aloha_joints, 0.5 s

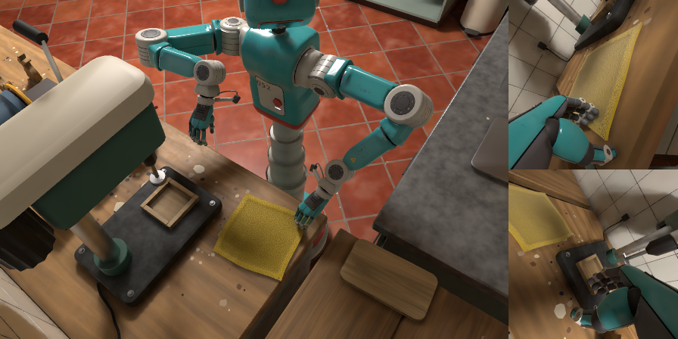R joints 104 40 -85 135 -114 87 -97, 302 -39 146, 1 0 -100, 97 23 1, 32, tips 10 10 82, 14 52 83, 3 52 83, -8 53 80, -19 54 72. L joints -12 107 -23 126 15 -17 80, 293 255 13, 8 -3 -100, -96 28 -9, 38, tips 6 -4 82, 14 -52 83, 3 -53 83, -8 -52 80, -19 -54 72. Torso joints 366. Camera 711 479 900, -43 -39 -82, -60 80 -7
[-0.213, 1.876, -0.408, 2.199, 0.270, -0.293, 1.401, 0.61, 0.006, -0.004, 0.082, 0.014, -0.052, 0.083, 0.003, -0.053, 0.083, -0.008, -0.052, 0.080, -0.019, -0.054, 0.072, 1.817, 0.691, -1.486, 2.356, -1.996, 1.525, -1.700, 0.51, 0.010, 0.010, 0.082, 0.014, 0.052, 0.083, 0.003, 0.052, 0.083, -0.008, 0.053, 0.080, -0.019, 0.054, 0.072, 0.366]

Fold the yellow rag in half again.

[-0.165, 1.949, -0.395, 2.297, 0.296, -0.428, 1.540, 0.52, 0.010, -0.009, 0.082, 0.014, -0.052, 0.083, 0.003, -0.052, 0.082, -0.008, -0.052, 0.080, -0.019, -0.054, 0.072, 1.657, 0.457, -1.621, 2.171, -2.304, 1.361, -1.750, 0.51, 0.010, 0.010, 0.082, 0.014, 0.052, 0.083, 0.003, 0.052, 0.083, -0.008, 0.053, 0.080, -0.019, 0.054, 0.072, 0.366]
